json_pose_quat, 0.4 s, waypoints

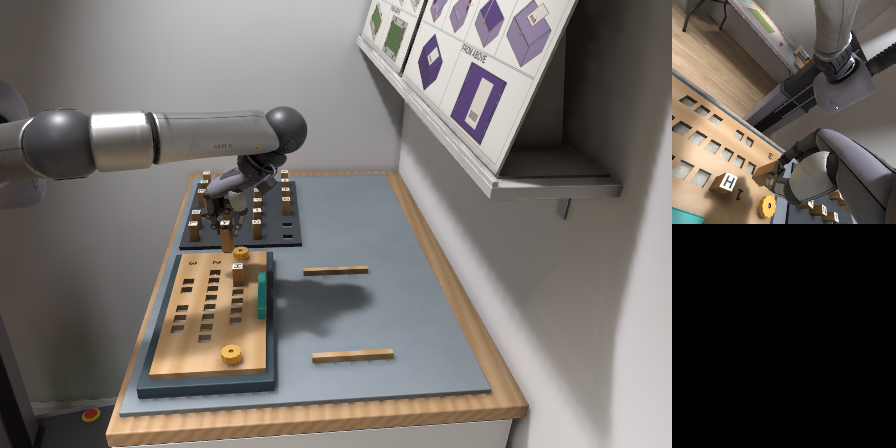R 447 -269 127, -1 1 -100, -89 46 1, 5, tips 13 27 104, 13 51 105, 6 38 52, -8 36 47. Base. Camera 389 -1061 552, 26 84 -47, 96 -28 3
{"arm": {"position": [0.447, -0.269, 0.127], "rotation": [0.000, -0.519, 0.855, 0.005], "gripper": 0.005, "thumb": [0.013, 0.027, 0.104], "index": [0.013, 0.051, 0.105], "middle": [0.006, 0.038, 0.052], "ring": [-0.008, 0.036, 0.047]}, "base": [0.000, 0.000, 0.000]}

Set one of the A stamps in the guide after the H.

{"arm": {"position": [0.453, -0.326, 0.123], "rotation": [-0.001, -0.639, 0.770, 0.001], "gripper": 0.000, "thumb": [0.014, 0.040, 0.100], "index": [0.015, 0.038, 0.101], "middle": [0.006, 0.038, 0.053], "ring": [-0.008, 0.035, 0.048]}}
